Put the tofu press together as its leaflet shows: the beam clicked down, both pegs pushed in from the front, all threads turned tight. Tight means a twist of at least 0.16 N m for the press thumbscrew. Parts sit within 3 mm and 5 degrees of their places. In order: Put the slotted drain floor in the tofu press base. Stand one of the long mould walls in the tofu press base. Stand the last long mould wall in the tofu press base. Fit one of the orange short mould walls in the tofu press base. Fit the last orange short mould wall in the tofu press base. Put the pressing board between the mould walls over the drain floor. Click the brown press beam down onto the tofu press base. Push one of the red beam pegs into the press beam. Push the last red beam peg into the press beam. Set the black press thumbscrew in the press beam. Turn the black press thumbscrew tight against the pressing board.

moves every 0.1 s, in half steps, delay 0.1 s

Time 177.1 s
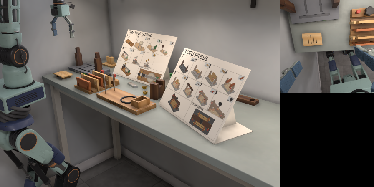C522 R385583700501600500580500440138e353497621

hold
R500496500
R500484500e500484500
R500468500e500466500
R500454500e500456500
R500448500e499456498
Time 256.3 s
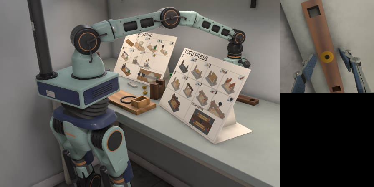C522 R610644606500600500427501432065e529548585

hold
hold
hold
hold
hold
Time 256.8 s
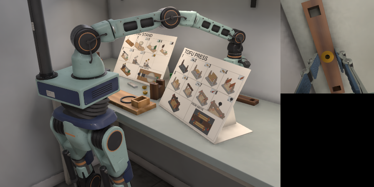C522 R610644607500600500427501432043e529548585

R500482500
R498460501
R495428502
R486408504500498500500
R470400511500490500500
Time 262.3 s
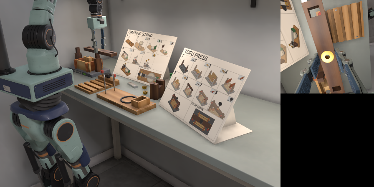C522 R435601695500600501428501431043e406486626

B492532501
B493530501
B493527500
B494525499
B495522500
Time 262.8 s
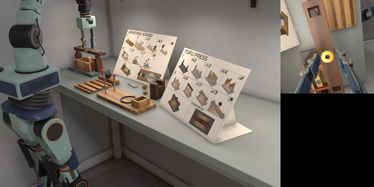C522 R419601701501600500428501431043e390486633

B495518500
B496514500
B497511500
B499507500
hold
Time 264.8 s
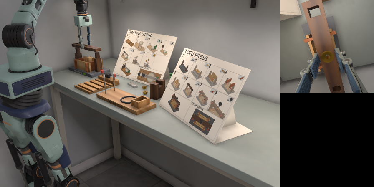C522 R410604737500600500428500430043e382507657

R499510529
R499506513
hold
R500498500
hold
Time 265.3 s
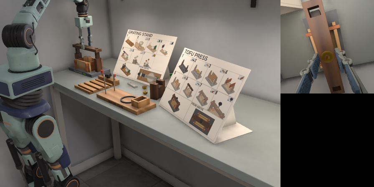C522 R409605742501600500428501431043e383513662

hold
R501502502
R501504502499500503500
R501506502
R501508502
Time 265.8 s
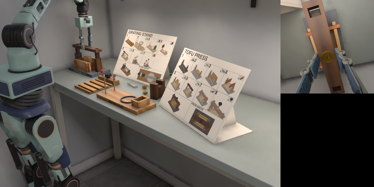C522 R409606743500600500428500430043e384514662

R500508500
R500510500
R500510500
R500510500
R500510500
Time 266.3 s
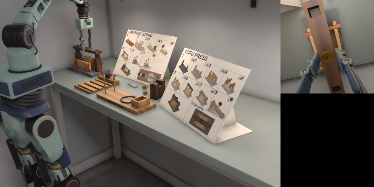C522 R409609743499600500428500430043e384515663

R500510500
R500510500
R500508500
R500510500
R500510500
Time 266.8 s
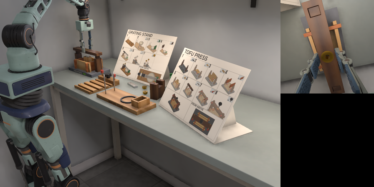C522 R409612743499600500428500430043e384516663

R500510500
R500508500
R500510500
R500510500
R502510499
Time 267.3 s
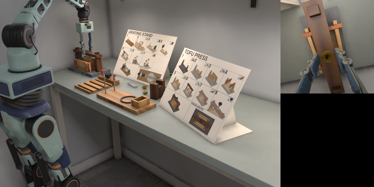C522 R409615743499600500428500430043e384518664

R500510500
R500510500
R500498500
hold
R502498499
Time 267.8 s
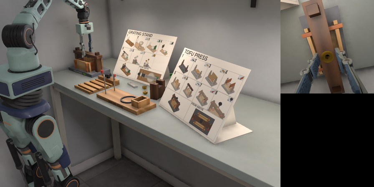C522 R409616743500600500428500430043e384518664

hold
hold
hold
R500506500
R500512500
R502516499
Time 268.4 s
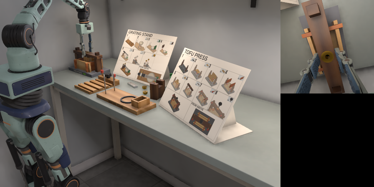C522 R409616743500600501428501430043e384518664

R502522499
R502526499
R502530499
R502530499498500501500
R502526499
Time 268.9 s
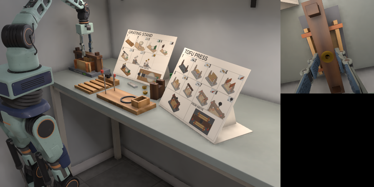C522 R409616743500600501428501430043e384518665

R502518499
R502508499
R502500499
R502492499
hold
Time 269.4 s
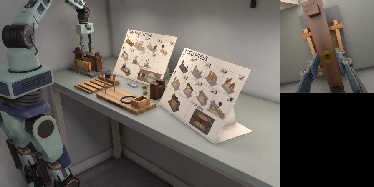C522 R409616743500600501428501430043e384518664

hold
R502494499
R502496499498500501511
hold
hold
hold
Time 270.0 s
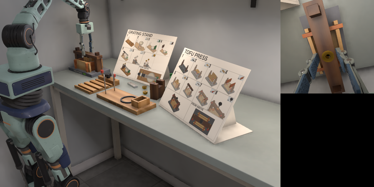C522 R410615743500600501428501431054e384517664

R498500501
R498486501
R502468499
R515446489501498502500
R529436476501496506500
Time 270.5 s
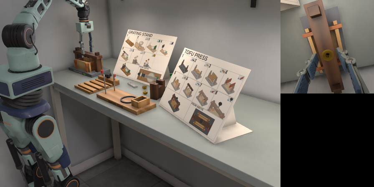C522 R410612743500600500428500430054e384517664

R550448459503492516500
R565468445505488526476
R569488437507486532500
R566498432510484533500
R558506429514484531500
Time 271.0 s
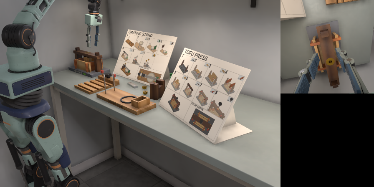C522 R423601731483599503435491424044e397509654

R552512429515484530500
R547518427517486530500
R542522427519488529500
R535526426523488527500
R530534424525488526500
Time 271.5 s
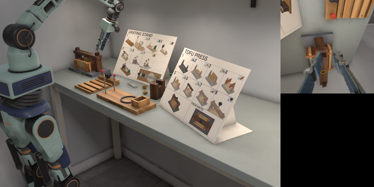C522 R437605712456589513450488414030e418509640

R525544428526490524500
R519554433526492524500
R512562447521494517500
R507566462513496510500
R501554482506498504500
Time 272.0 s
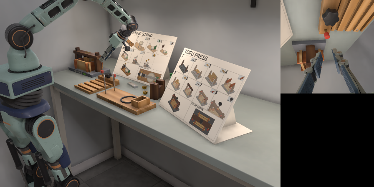C522 R443618693436572527459498409030e435517627

R499536494
R501518497
hold
hold
hold
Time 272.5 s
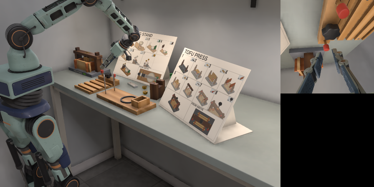C522 R443626691435570528460500408030e439523626

R494516501
R488530503499500498500
R487534506
R491528504
R496518502
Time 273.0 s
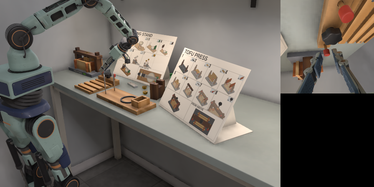C522 R441632691435571528460500408030e439525627

hold
hold
R500500500500500500478
hold
hold
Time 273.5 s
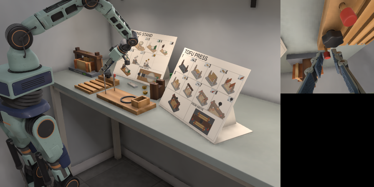C522 R441634692435571528460500408023e439526628

hold
hold
hold
R500496500
R500482500
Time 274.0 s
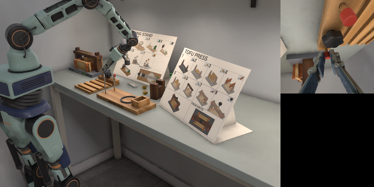C522 R441634692435571528460500408016e439526628

R498464501
R496446500
R492436501499498498500
R475434507499492487500
R453442512499484478500
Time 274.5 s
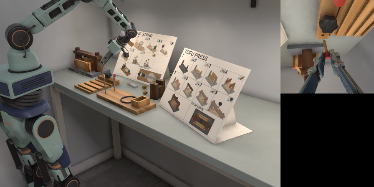C522 R440621692437572527461500408016e436518626

R447460514501482471500
R454476516503480468500
R461486515506480469500
R463490514509480470500
R462492517509480470500
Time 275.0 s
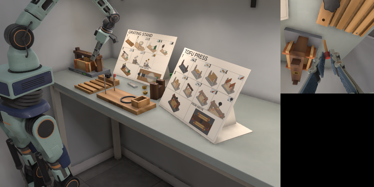C522 R427613696455587521479512403016e419499627

R458492518511480469500
R455494522512478473500
R451496524515478474500
R448496527517478473500
R447496530517478475500
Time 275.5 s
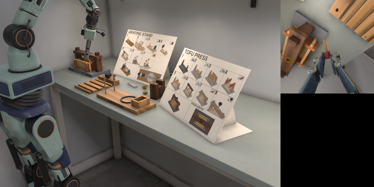C522 R415612701475594525504527404016e405489626

R443498534520478476500
R443500538523480477500
R439502540523480479500
R438502543523480479500
R438504547524484476500
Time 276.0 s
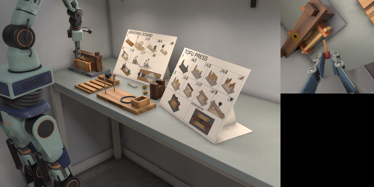C522 R399612711489591540530541414016e396484625

R438506549524486474500
R443508549523488473500
R447508547522492471500
R454506544521496469500
R459504542518500466500
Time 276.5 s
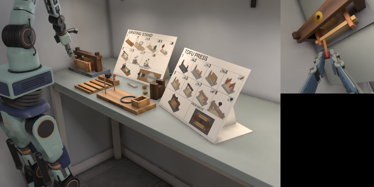C522 R384613724505581558550548428016e383485633

R461504545517502464500
R463504549517502464500
R464504557515504469500
R470506561510504478500
R486504552506502489500
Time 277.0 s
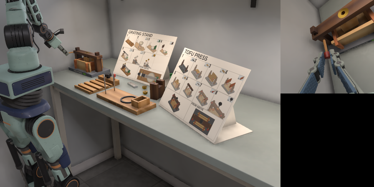C522 R373614738528567569563542434016e352492644

R501502537502500495500
R507500521502500499500
hold
hold
hold
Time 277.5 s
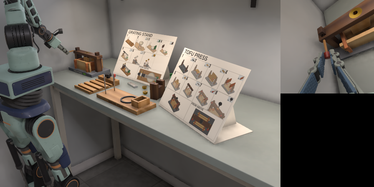C522 R373615745531564570564541435016e346497648

hold
R501500502500502500500
R502500504e503502503
R505502507
R508500508
R508500508
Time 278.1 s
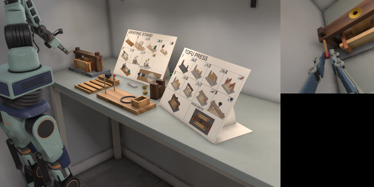C522 R373615746531564570563541434016e346498648

R508498508
R508500508
R508500508
R508500508
R510500507
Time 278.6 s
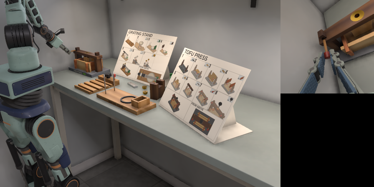C522 R375615748531564570563541434016e347498650

R510500507
R508500508
R508500508
R508500509
R508500508
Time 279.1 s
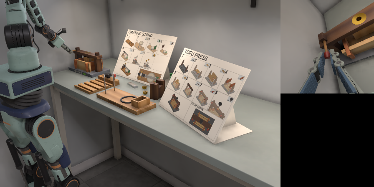C522 R378615750531564570563541434016e349499651

R508500508
R508500508
R508500508
R508500508
R508500508
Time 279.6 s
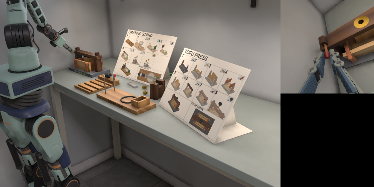C522 R380615752531564570563541434016e350500652

R508500508
R508500508
R510500509
R510500509
R508500508
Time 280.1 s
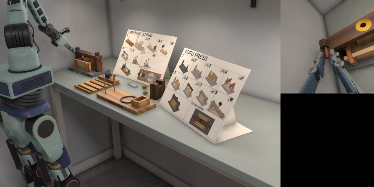C522 R382615754531564570563541434016e351501653

R507500506
R500500500
hold
hold
hold
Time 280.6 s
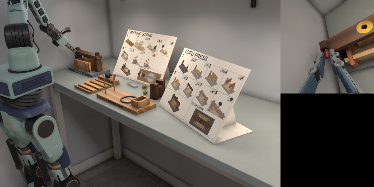C522 R383615755531564570563541434016e352501653

hold
hold
R500500500500500500511
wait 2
R502502499
hold
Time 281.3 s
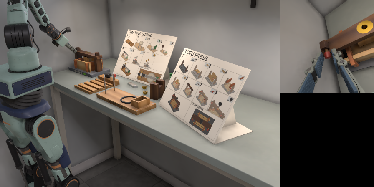C522 R383614755531564570563541434027e352501653

R497494493
R492484482
R494482461
R503488442499500503500
R519502428491498508500
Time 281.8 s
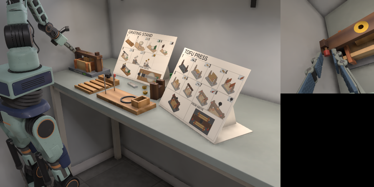C522 R382612750531564570563541434027e352498650

R532516423484494518503
R537522429478492525500
R538520442477492527500
R534518448476492530500
R535516450476492530500
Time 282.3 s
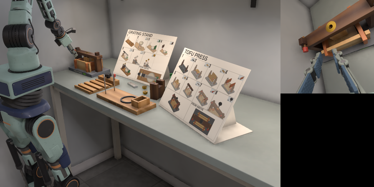C522 R389616732516578561560541431030e372489642

R544512450475494528500
R545512448474496526500
R548510446472498525500
R552510444471500524500
R558508442470502522500
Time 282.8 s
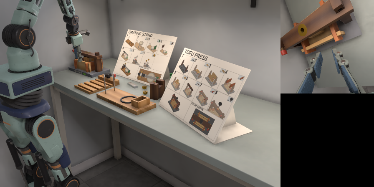C522 R400619717494591541553538424030e396489634

R559508441469502520500
R561506445469504518500
R564504446466508517500
R564502448468508516500
R564500448470508515500
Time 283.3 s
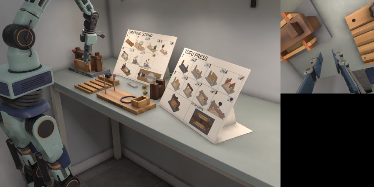C522 R417621702477596514544523413030e406495634

R565500450469510518500
R564498452469510520500
R565498454472510521500
R563498455475510522500
R564498457476510526500
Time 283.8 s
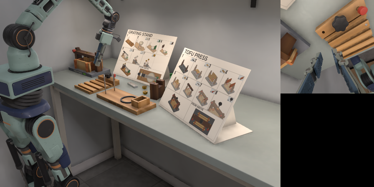C522 R434620689461592490534504406030e418507639

R565500459479510527500
R570504456484510529500
R576508454491512530500
R573516457498512525500
R563526464504508518500
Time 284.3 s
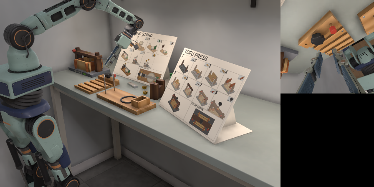C522 R453620677438576481524496403030e435533638

R542532475504504509500
R519532489
R506522499
R503510501502500499500
hold
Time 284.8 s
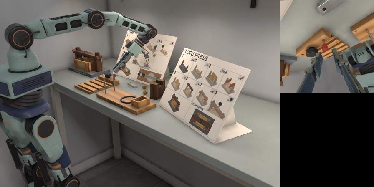C522 R463626671431571485521499402030e442552635

hold
R497512503
R494526507
R493532503
R491528500
